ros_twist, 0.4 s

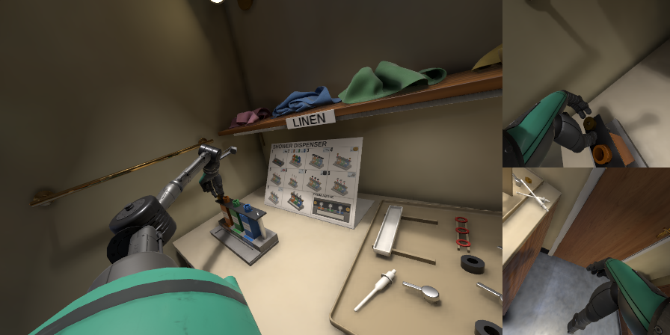R 447 -217 94, 0 0 -100, 100 1 0, 96, tips 15 -12 123, 21 106 124, 4 106 125, -13 107 122, -28 104 102. L 275 859 151, 2 -1 -100, 22 -97 1, 34, tips 15 -23 124, 24 -72 125, 6 -71 125, -10 -40 63, -22 -40 55. Base. Head 67 9. Camera 174 85 441, 32 91 -27, 88 -39 -27

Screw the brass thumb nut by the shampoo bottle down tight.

right_twist: {linear: {x: 0.000, y: 0.000, z: 0.000}, angular: {x: 0.00, y: 0.00, z: 0.00}}
right_gripper: {position: 0.096}
right_thumb: {thumb_x: 0.000, thumb_y: 0.000, thumb_z: 0.000}
right_index: {index_x: 0.000, index_y: 0.000, index_z: 0.000}
right_middle: {middle_x: 0.000, middle_y: 0.000, middle_z: 0.000}
right_ring: {ring_x: 0.000, ring_y: 0.000, ring_z: 0.000}
right_little: {little_x: 0.000, little_y: 0.000, little_z: 0.000}
left_twist: {linear: {x: 0.001, y: 0.005, z: -0.003}, angular: {x: -0.01, y: -0.01, z: 1.18}}
left_gripper: {position: 0.019}
left_thumb: {thumb_x: 0.000, thumb_y: -0.019, thumb_z: 0.000}
left_index: {index_x: 0.000, index_y: 0.023, index_z: 0.000}
left_middle: {middle_x: 0.000, middle_y: 0.022, middle_z: 0.000}
left_ring: {ring_x: 0.000, ring_y: 0.000, ring_z: 0.005}
left_little: {little_x: 0.002, little_y: 0.002, little_z: 0.010}
cmd_vel: {linear: {x: 0.000, y: 0.000}, angular: {z: 0.000}}
head: {pan: 0.00, tilt: 0.00}
